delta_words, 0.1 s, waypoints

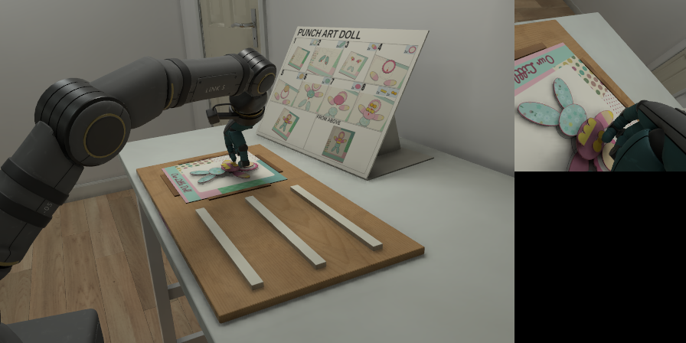R -60 315 854, 3 100 -6, -35 7 93, 22, tips 13 15 91, 13 63 91, 5 37 62. Camera 1129, -3 36 93, 100 7 0

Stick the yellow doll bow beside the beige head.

R up 4 tipaway 0 open 1t500500500i500500500m500500500
